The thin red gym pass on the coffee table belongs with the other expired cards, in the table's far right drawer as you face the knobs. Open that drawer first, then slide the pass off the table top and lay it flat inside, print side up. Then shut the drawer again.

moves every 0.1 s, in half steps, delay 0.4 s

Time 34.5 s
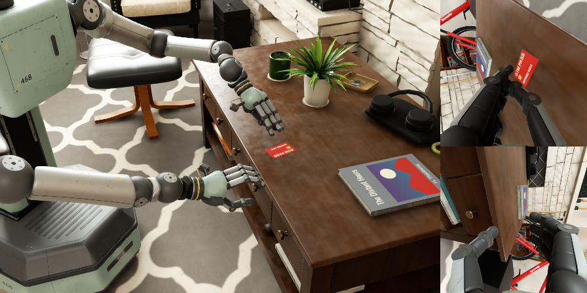C535 R517700479591531527529405509055t500463645i523536647m500536647r477536647e390645429 L539698557555560442458580543000t500487642i523491655m500474658r477491655e440665645

R498544501e500540500 Lt500479481e516524499
R497544499e501540502 Lt500482484e516522497
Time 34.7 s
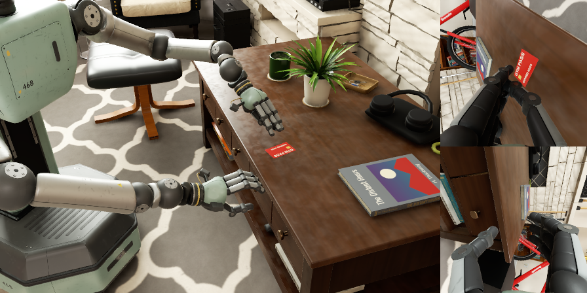C535 R517705479591531527529405509055t500463645i523536647m500536647r477536647e390650429 L539698557555560442458580543000t500487642i523491655m500474658r477491655e441668645

R498546501e501540502 Lt500481483e516522497
R500544500e503540501 Lt500482484e518522496
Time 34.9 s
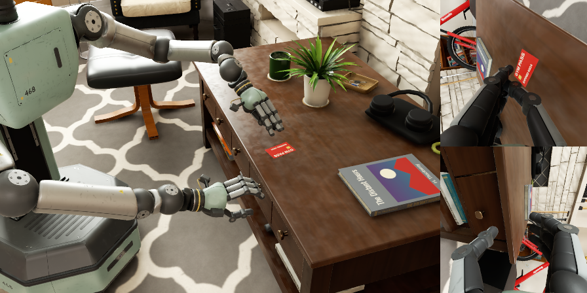C535 R517710479591531527529405509055t500463645i523536647m500536647r477536647e390655429 L538698557555560442458580543000t500487642i523491655m500474658r477491655e442671646

R498546501e502540499 Lt500482485e518524496
R499540498e502538499 L500498500t500480483e519524494
